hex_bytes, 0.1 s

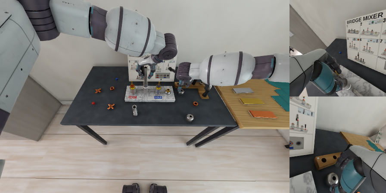R 302 555 531, 1 100 1, 78 -2 62, 60, tips 21 18 153, 34 98 154, 9 99 155. L 11 424 516, 1 100 0, 88 -1 -48, 23, tips 22 -38 153, 33 -81 155, 9 -81 154. Base. Head 1 52. Camera 1406, 0 78 62, 100 0 0

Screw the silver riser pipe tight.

8008008008008008007F6800800800800800800800800800800800800800800800D3C80082781C80080F80780180480E800800800800800
